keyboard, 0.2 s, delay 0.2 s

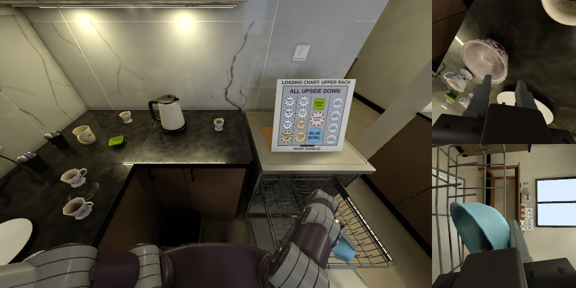R 623 805 162, 47 14 -87, 17 -98 -6, 21. L -587 522 -11, 2 86 52, -77 34 -54, 41. Base. Head 0 43. Camera 1469, 0 68 73, 100 0 0

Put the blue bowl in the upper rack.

R> a2 f3 w3 k1 l1 x20
